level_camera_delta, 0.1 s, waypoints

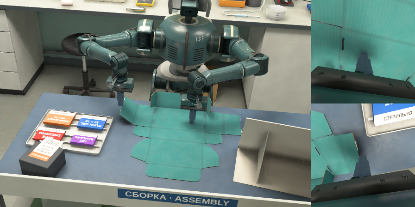R -122 951 1355, 1 100 1, -99 0 12, 0. L 193 998 1297, 0 100 -1, -99 0 13, 0. Base. Camera 1013, 2 57 82, 100 -3 0

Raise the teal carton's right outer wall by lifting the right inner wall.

R479544502499501498501 L500511501500499501500 B500500500
